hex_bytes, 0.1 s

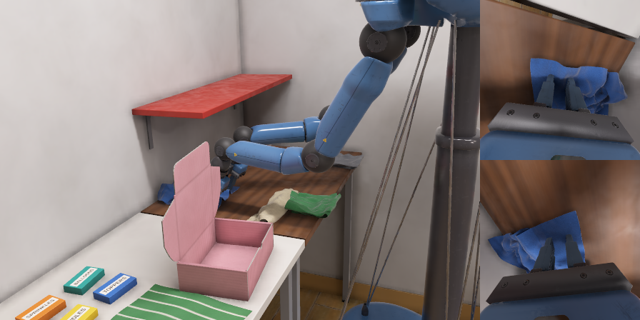R -84 620 1613, -34 91 23, 76 41 -51, 25. L -150 620 1458, -37 91 17, -82 -41 39, 26. Base. Camera 642, -1 31 95, 100 5 0

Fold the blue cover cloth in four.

82081F7F27F07F77EBBB47F37E87F58127FE7FFB8E800800800
